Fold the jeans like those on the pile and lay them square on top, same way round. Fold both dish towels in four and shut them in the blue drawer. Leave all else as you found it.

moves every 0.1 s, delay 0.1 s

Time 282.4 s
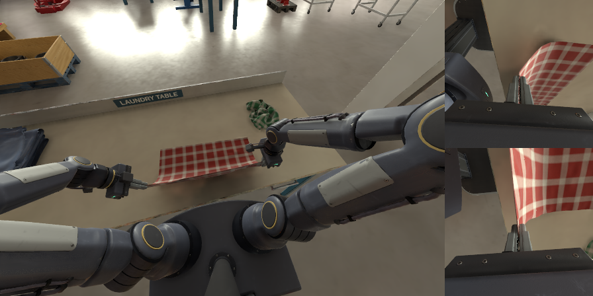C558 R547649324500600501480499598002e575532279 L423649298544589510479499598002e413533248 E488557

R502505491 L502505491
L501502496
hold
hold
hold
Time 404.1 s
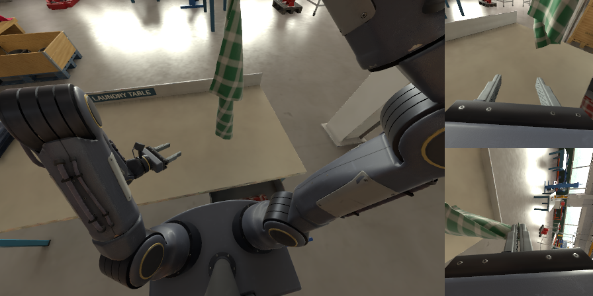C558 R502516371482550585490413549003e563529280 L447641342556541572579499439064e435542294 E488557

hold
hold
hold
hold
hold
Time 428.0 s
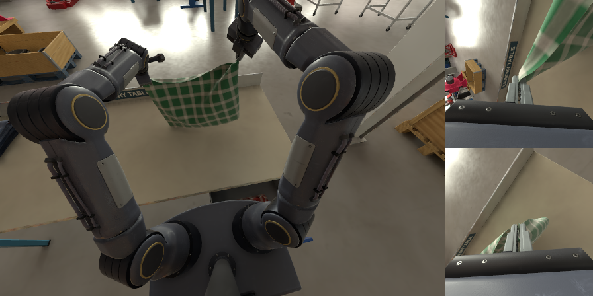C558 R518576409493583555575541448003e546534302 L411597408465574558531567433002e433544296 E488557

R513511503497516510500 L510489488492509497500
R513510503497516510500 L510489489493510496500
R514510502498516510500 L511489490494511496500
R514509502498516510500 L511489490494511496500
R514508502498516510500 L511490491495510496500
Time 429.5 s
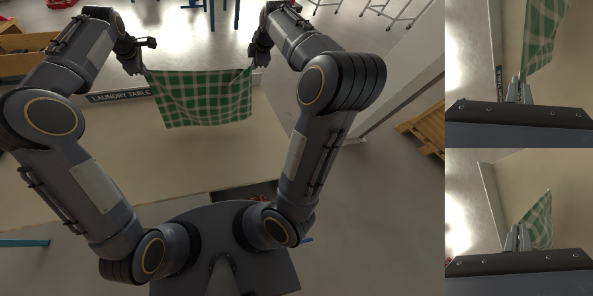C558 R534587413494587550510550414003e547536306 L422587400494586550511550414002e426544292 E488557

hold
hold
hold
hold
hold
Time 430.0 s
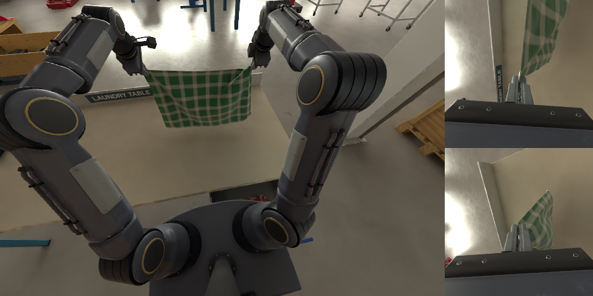C558 R534587413494587550510550414003e547536306 L422587400494586550511550414002e426544292 E488557

hold
hold
hold
hold
hold
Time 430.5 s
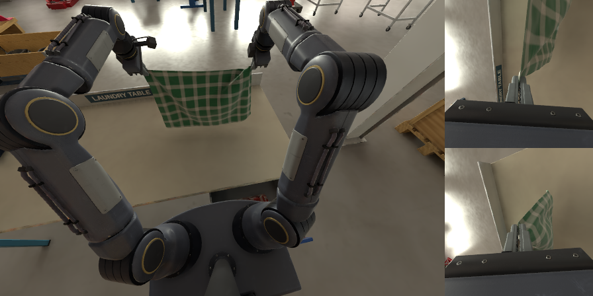C558 R534587413494587550510550414003e547536306 L422587400494586550511550414002e426544292 E488557

hold
R499499500501499500500 L498499497
R497498501 L495498496500499500500
R496498503501498500500 L491498494501498500500
R495498504501497500500 L488498493501498501500
R495498504501497500500 L487498493501498501500
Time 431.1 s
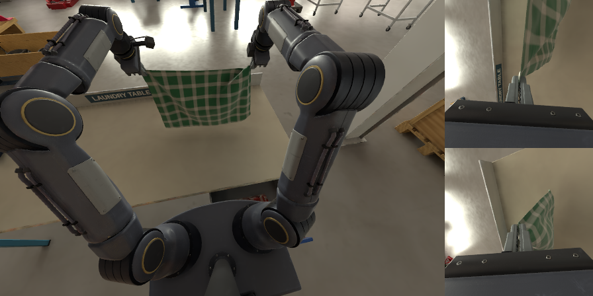C558 R532587415493586551512551415003e547537307 L419587399493586550512551415002e425543290 E488557

R495497504502498501500 L488497493501498500500
R495497505502498501500 L488498493502497500500
R495497505502497500500 L488498493502497500500
R495498505501497500500 L487498492501497501500
R495498505501498500500 L487497493501498501500
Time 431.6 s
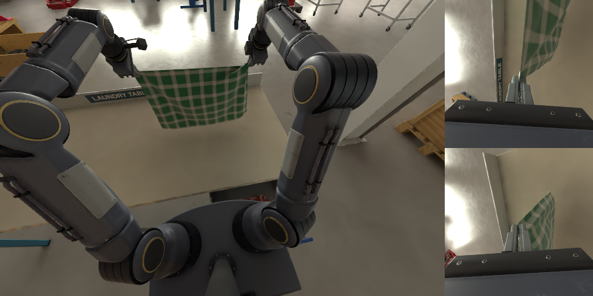C558 R529586418490585552516553417003e546538309 L413586396490585552516553417002e423541286 E488557

R497498504501498500500 L490498494501498500500
R498498502 L493498496
R499498500501499500500 L497499497
hold
hold
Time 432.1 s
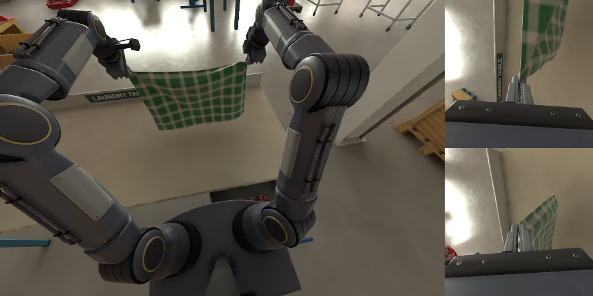C558 R528585420489584553518554418003e546539310 L409585394489584553518554418002e422540285 E488557

hold
L501499499
hold
L501499499
hold
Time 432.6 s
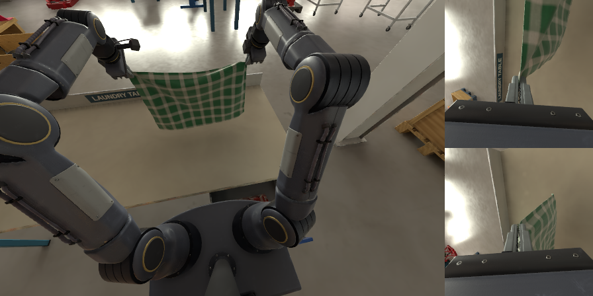C558 R528585420489584553518554418003e546539310 L409585394489584553517554418002e422540285 E488557

L501499498
hold
hold
hold
hold
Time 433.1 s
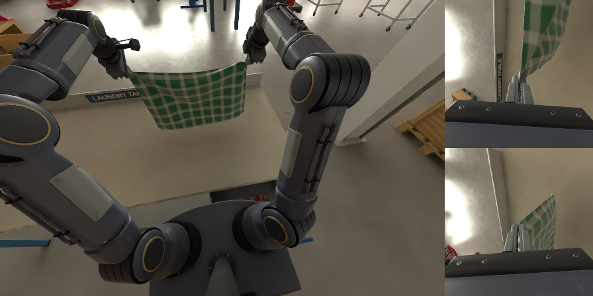C558 R528585420489584553518554418003e546539310 L409585394489584553517554418002e422540284 E488557

hold
hold
hold
hold
hold
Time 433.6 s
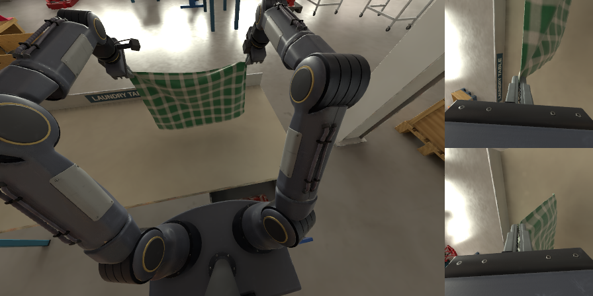C558 R528585420489584553518554418003e546539310 L409585394489584553517554418002e422540284 E488557

hold
hold
hold
hold
hold
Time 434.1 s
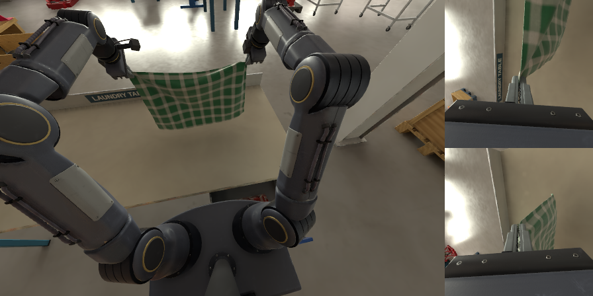C558 R528585420489584553518554418003e546539310 L409585394489584553517554418002e422540284 E488557

R501504494499500500500 L501504494
R503510488497500500500 L502510488498500500500
R505515481496501500500 L502515481496500500500
R507517478495501499500 L503517478495500499500
R507520475494500499500 L504519475495500499500
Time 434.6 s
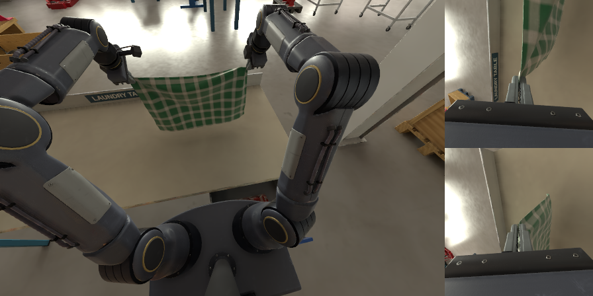C558 R530591413489587549518550415003e548537307 L410591388489587549518550415002e421538280 E488557

R507519474494500499500 L504519474495500499500
R507519473494500499500 L505518473494500499500
R506517473495500499500 L505517473494499499500
R506517472495500499500 L505517472494500499500
R506516472495500499500 L505516471494500499500
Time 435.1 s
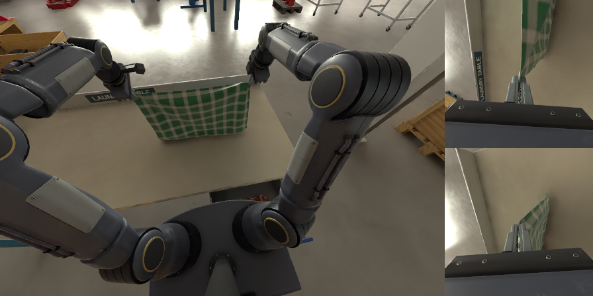C558 R533601400491591540519541411003e552533300 L412601375491591541519542411002e420536273 E488557

R506515472494500499500 L505516471495500498500
R506515472494500499500 L506516472495500498500
R507516471495500498500 L506516472495500499500
R506516472495500499500 L506515472495500499500
R505515472495500499500 L506515472495500499500
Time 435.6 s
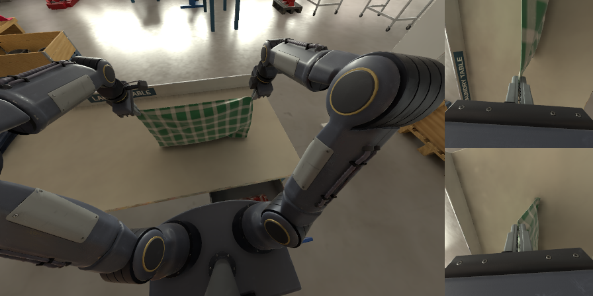C558 R536609387493595532520533408003e555531294 L415609361493594533520533408002e419534266 E488557

R506515472495500499500 L506515472495500499500
R506515471495500499500 L506516471495500499500
R506515471495500499500 L506515471495500499500
R506515472495500499500 L505515472495500499500
R506516472495500499500 L506515473495500499500
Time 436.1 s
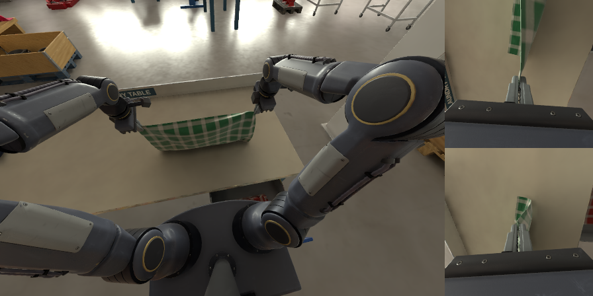C558 R539618373495597524520524405003e560530289 L418617347495597524520525405002e419532259 E488557

R506516472495500499500 L506516473495500499500
R505515472496500499500 L506515472495500499500
R505515472495500499500 L506516471495500499500
R506515472495500499500 L506516471495500499500
R506516472495500499500 L506516472495500499500
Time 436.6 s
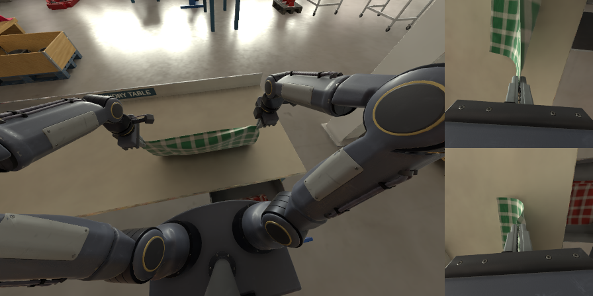C558 R542626359497599515521516403003e564530284 L421626333496599516521517404002e419532254 E488557

R506516472495500499500 L505516473495500499500
R506516473496500499500 L505516473496500499500
R506516473496500499500 L506516473496500499500
R506516473497500499500 L506516473496500499500
R506517473497500500500 L505517473
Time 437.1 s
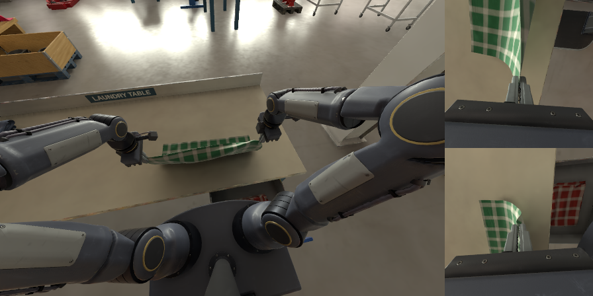C558 R545635345498600508521509403003e567530281 L424635320498600509521509403002e419531251 E488557

R505517473497500500500 L505517473497500500500
R505517473497500499500 L506517473497500500500
R505517473497500499500 L506517474497500499500
R506517474497500499500 L505517474497500499500
R506517474497501500500 L505517474497500499500
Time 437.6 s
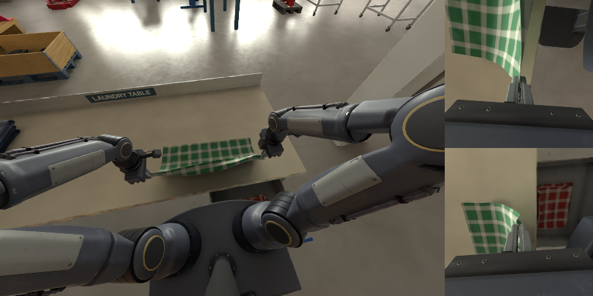C558 R548644332499600503521503402003e569530279 L427644307499600504521504402002e419531248 E488557

R505516475497500500500 L505516475497500500500
R504513479 L504513479498500500500
R503509485499500499500 L503509485
R502504492 L502505492499500499500
R500501497
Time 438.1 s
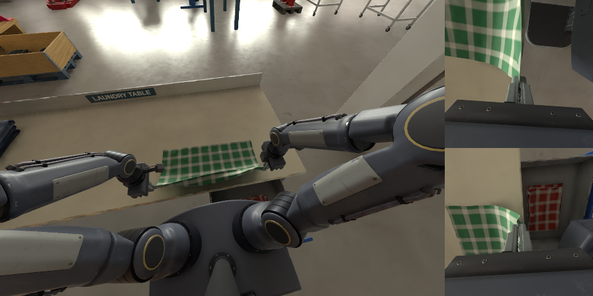C558 R549650324500600500521500402003e570530279 L429650298500600501521501402002e418531248 E488557

R500500499
hold
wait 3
R500500500 L499500499
hold
hold
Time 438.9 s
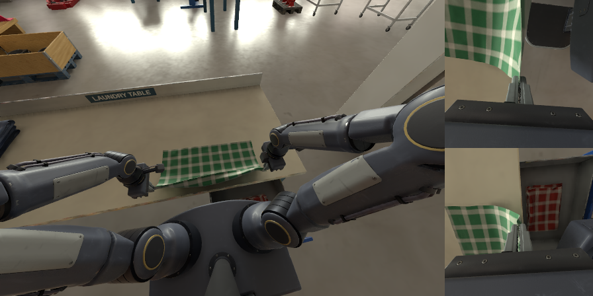C558 R549650324500600500521500402003e569530279 L428650298500600501521501402002e418531248 E488557

hold
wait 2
R500499503499500500500 L499499506499500500500
R499499507497501500500 L498498512498501500500
R498499512496501500500 L496498520496502500500
R497499515496501499500 L496499524495501499500
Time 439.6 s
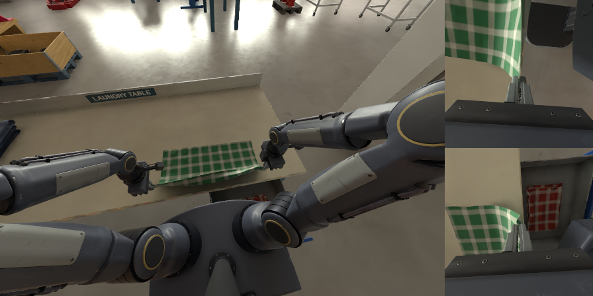C558 R549650326500600498520498402003e566530283 L428650301500600499520499402002e418532254 E488557

R497499518495501499500 L495500526495501499500
R497499519495502499500 L496500526495502499500
R498500520494502499500 L496500526495502499500
R498501520494501499500 L497501526494501499500
R497504522493501499500 L496504525493501499500
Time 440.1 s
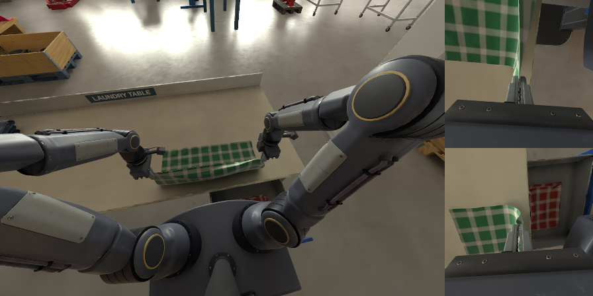C558 R548650336502599488517488402003e558532295 L425650315502599489517489402002e417535270 E488557

R497505522493501499500 L496505525493501499500
R497507523493501499500 L496507525493501499500
R497507523494501499500 L497507524493501499500
R497509523493501499500 L497508524493501499500
R496509523493501499500 L497509525493501499500
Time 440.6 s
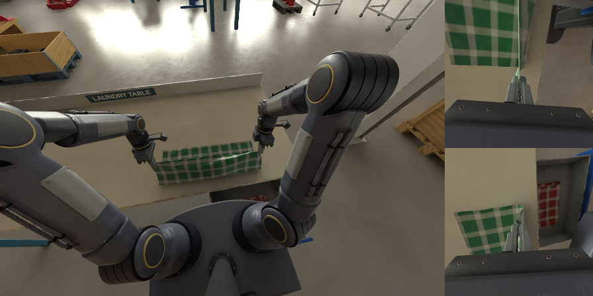C558 R546653348504597476515476404003e549539311 L423653328503597476515476404002e417544287 E488557

R497510523493500499500 L497510524494501499500
R497510524494500499500 L497511523494500499500
R497512524494500499500 L497512523493500499500
R497513523494501499500 L497513523493500499500
R497515522493501499500 L497515522493500499500
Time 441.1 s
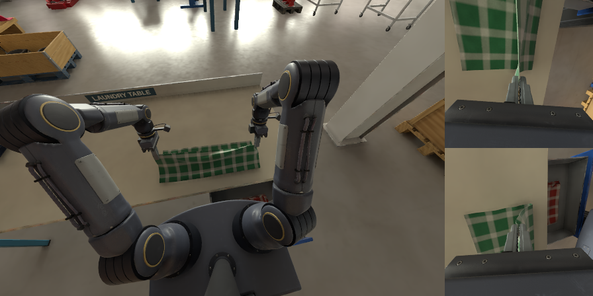C558 R544659360505593464514464408003e543551326 L422659340505593464514464408002e417556302 E488557

R497516520493500499500 L497516521494500499500
R497517518493500499500 L497516519494501499500
R498517517493500499500 L497517517493501499500
R499519516493500499500 L498519515493500499500
R498521514493500499500 L498521514493500499500
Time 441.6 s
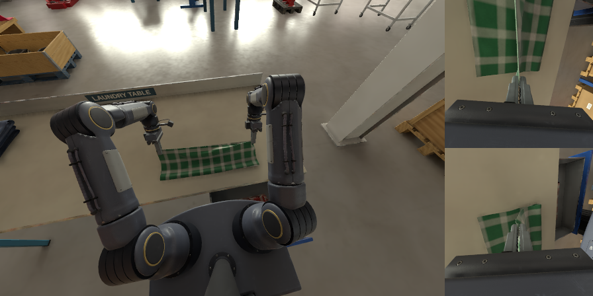C558 R543668370507588452513452413003e540568339 L420668351506588453512452413002e418573315 E488557

R498523512493500499500 L498522512493500499500
R498523511494500499500 L498523511493500499500
R499519508495500499500 L499520508494500500500
R500513504496500499500 L499514504496500500500
R500506501 L500506501
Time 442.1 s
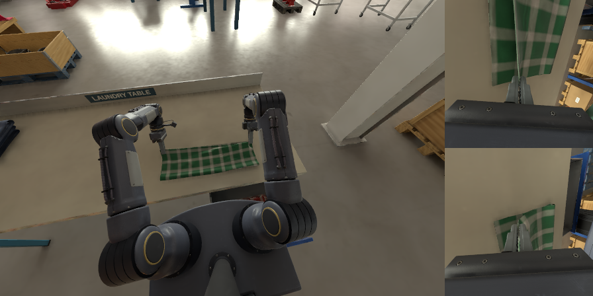C558 R542679376508581442512442420003e538585346 L419679357508581442512442419002e421592323 E488557

hold
hold
hold
hold
R501498493
R501496487500500500533 L500499499500500500522
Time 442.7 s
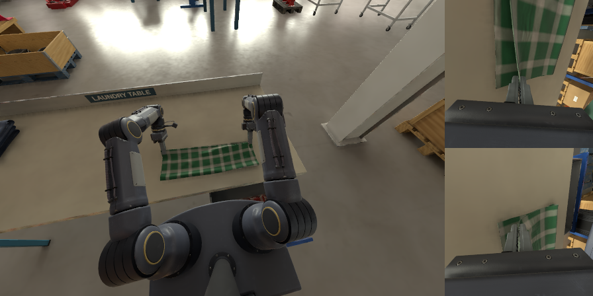C558 R542680376509581442512441420003e538586346 L419680357508581442512442420002e421592323 E488557

R501496489
R501498495
hold
hold
hold
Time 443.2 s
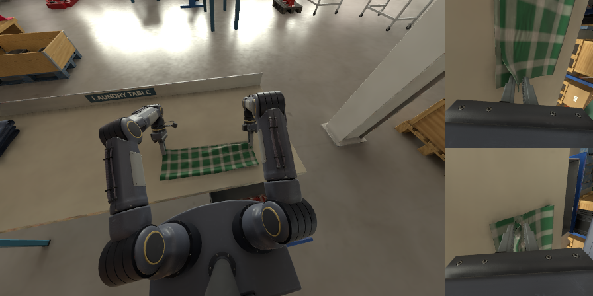C558 R542679373509581442512441420031e538583346 L419680357508581442512441420024e421593323 E488557

R500498500 L500498499
R500493504 L499493502
R500487508 L498487506
R500484511 L498484508
R500484511 L498484508
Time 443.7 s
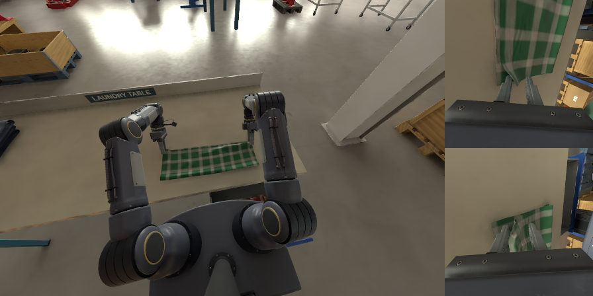C558 R542676376509581442512441420036e538583346 L419677359508581442512441420024e422593324 E488557

R500484510 L497485507
R500485510 L497486507
R500490506 L498490504
hold
hold
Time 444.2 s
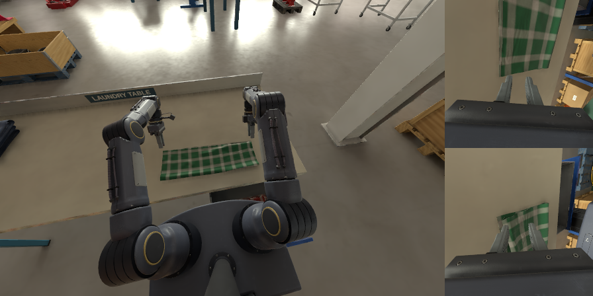C558 R542669380509581442512441420036e539584346 L417670363508581442512441420024e422594324 E488557

R500499499
hold
hold
R496497496502498502500 L500497499501497502500
R490494494504495503503 L500494499502493504504
R484489491507492505500 L500492499503489507500
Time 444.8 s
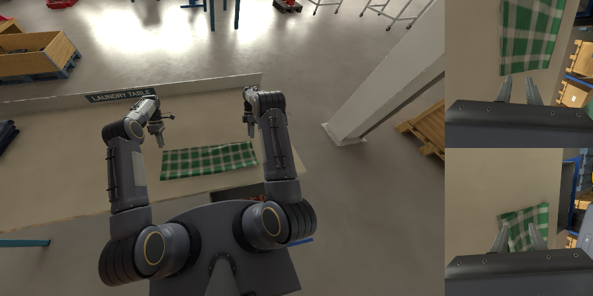C558 R540668379508582444515443419036e538580344 L417669363508582443517443420024e422592323 E488557

R479488489508490506505 L500491499503486508507
R476488487509490506500 L500491500504485509500
R474489487509489506507 L500491500504485509509
R474490487509489507500 L500492500504486509500
R474491487509490507503 L500493500504486509503
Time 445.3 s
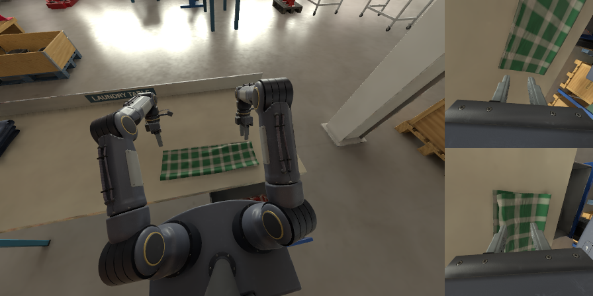C558 R528663374508591459536459416043e535564336 L417666363509587451545452424033e422583321 E488557

R472492485509490507500 L500495500504485510500
R471493485509489506500 L500496499504485509500
R469495485509489506500 L500497499504485509500
R470497485508489506500 L500497499504486509504
R468499483508487505500 L500499499503485508500
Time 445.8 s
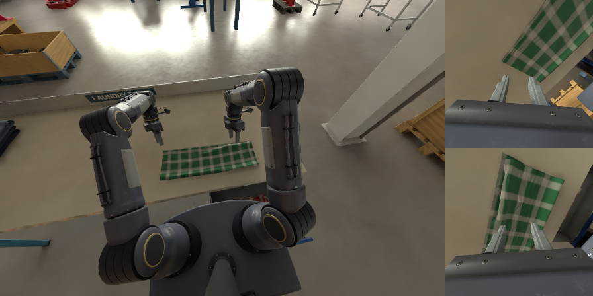C558 R513661367504597475556477420046e533553326 L417664364506591459570467437040e423575318 E488557

R468499482507485504500 L500500498503484507500
R466500481507484503500 L501502498503484506500
R466500481507484502500 L501502497503484506503
R464500480507484502500 L501502496503484506500
R462500479506484502500 L501503495503484506500
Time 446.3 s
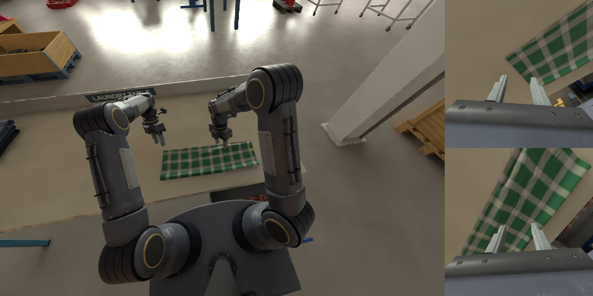C558 R495661357504599488577489437046e526548319 L417665363506594465588479459043e424571316 E488557

R461500479506483503500 L501503496503484506500
R461501479507484503500 L502503496503484506504
R460501479507484503500 L502504496503484506500
R459501480507484502500 L501504495503484506500
R458501481507484502500 L500505496503484506500
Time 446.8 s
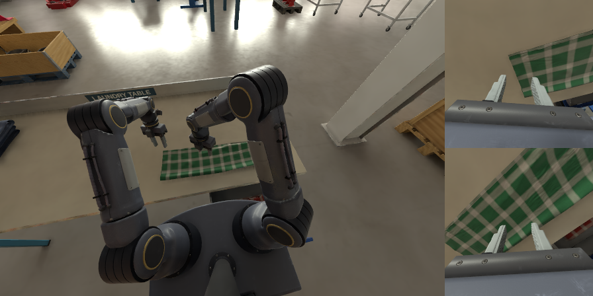C558 R475661347501600501592499461046e515546312 L418667361505596472598491485047e426566314 E488557

R457501482507484502500 L501504497502485506500
R455503481506483500500 L501504498502488503500
R454505481505483498500 L501505498502492501500
R453509480505484497500 L501506498502493500500e502502502
R452512481505484497500 L502507498501494500500
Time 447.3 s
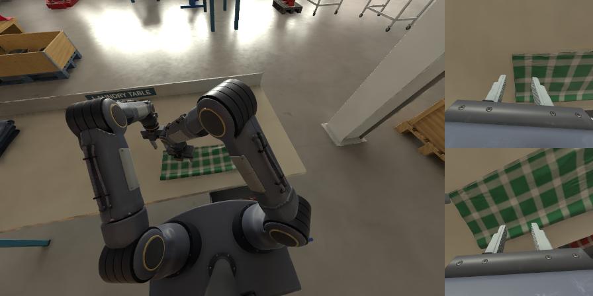C558 R451664337501599512599500490046e500551304 L418670361505597476600496505047e428565314 E488557

R453515483505483498500 L502508497501494500500
R453517486505483498500 L501509498501494500500
R458521491504488498500 L501512497501495500500
R461525495502493499500 L502515497501497500500
R470525498501497500500 L502515497
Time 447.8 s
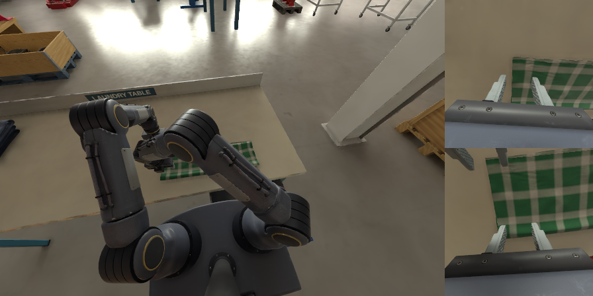C558 R428674331502598519599495514046e483566299 L418676360508597478599495514047e427567315 E488557

R482519500 L501512498
R492511500
L502502499
hold
hold
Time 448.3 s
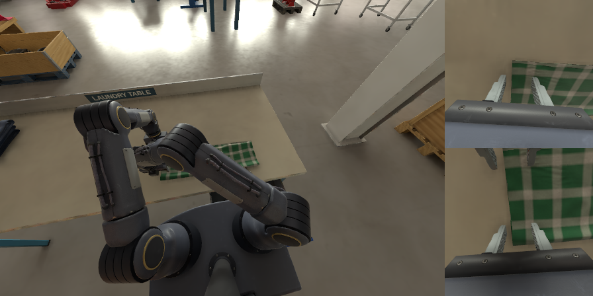C558 R422680331501598519599496514046e479572299 L418680359508597478599495514047e427569316 E488557

hold
hold
L501498499
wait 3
R501502499 L501502500
R501507498 L501508500
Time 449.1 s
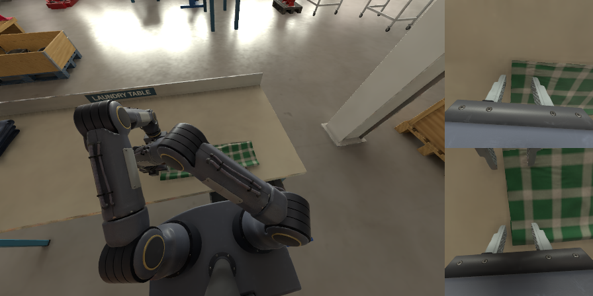C558 R422680331501598519599496514046e479572299 L418680359508597478599495514047e427569316 E488557

R502510498 L501510500
R501507499 L501507499
R501503500 L502503499
R501502500 L502503498
R501502500 L501503498
